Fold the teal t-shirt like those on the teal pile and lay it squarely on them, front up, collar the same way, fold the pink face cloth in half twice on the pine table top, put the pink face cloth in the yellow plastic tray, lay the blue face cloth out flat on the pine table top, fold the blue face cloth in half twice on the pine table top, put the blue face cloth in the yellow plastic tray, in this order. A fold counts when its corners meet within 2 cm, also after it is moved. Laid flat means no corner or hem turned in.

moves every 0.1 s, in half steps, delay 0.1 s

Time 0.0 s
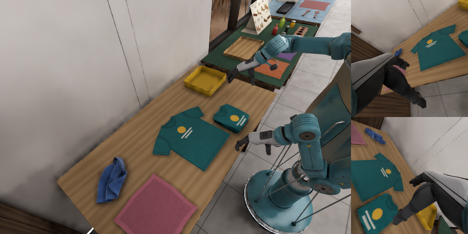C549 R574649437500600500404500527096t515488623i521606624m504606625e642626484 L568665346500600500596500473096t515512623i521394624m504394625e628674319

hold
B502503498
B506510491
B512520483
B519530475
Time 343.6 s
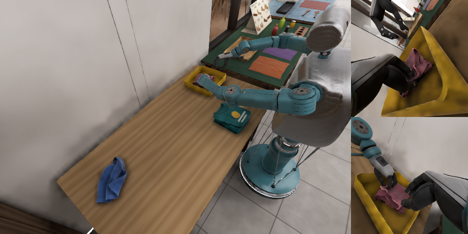C549 R566699544466592483408471525021t515528624i521564626m504564625e677658554 L537722528484592535465528411014t515468624i521440626m504439625e566666429

L502500506t500496500i500506500m500504500
L501500504t500496500i500506500m500504500
L501500504t500496500i500506499m500505500
Lt500496500i500507499m500505500
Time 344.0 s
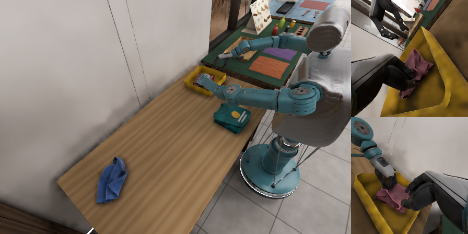C549 R566699544466592483408471525021t515528624i521564626m504564625e677658554 L537722529484592535465528411005t515464624i521446626m504444625e567666431

Lt500495500i500507498m500505500
Lt500494500m500505500
Li499504499m500505500
Li499504499m499500500
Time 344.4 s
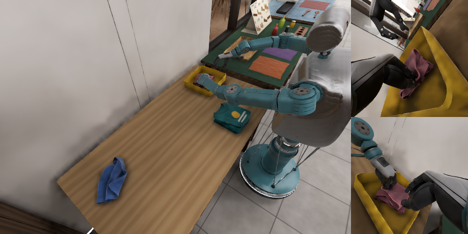C549 R566699544466592483408471525021t515528624i521564626m504564625e677658554 L537722529484592535465528411000t514465626i522451625m504450625e567666431

Lt502488497i499506498m500501499
Lt503484495i499510496m500502498
Lt503482494i498512495m500503498
hold
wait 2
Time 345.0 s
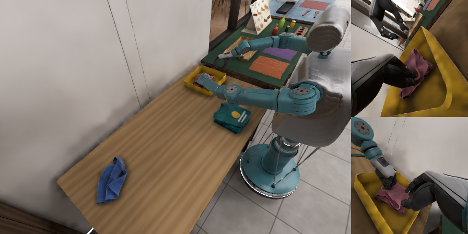C549 R566699544466592483408471525021t515528624i521564626m504564625e677658554 L537722529484592535465528411000t513462626i521449626m504452624e567666431

L500492500
L503484500499498498500
L504482499496498498500
L506486501496498498500
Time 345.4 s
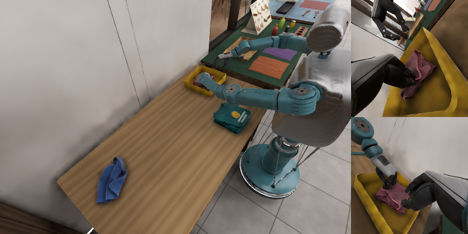C549 R566699544466592483408471525021t515528624i521564626m504564625e677658554 L538719529484593534466528410000t513462625i521449626m504452624e566665430

L508492501499496498500
L511496501499496498500
L511498501498496497500
L514496502498496497500
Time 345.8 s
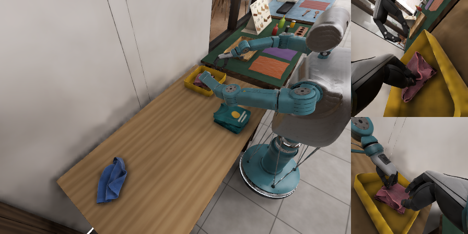C549 R566699544466592483408471525021t515528624i521564626m504564625e677658554 L540718529485593532468526409000t513462625i521449626m504452624e564664429

L518498504499496498500e491486495
L518498504499496498500
L517498502499494496500
L517500502499494496500
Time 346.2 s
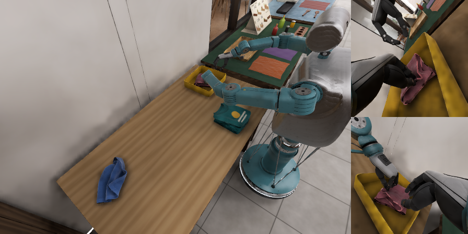C549 R566699544466592483408471525021t515528624i521564626m504564625e677658554 L543717530486594531472526408000t513462625i521449626m504452624e562661428

L514502502498496497500
L513502500498496497500
L511504501499496496500
L510506500499496496500
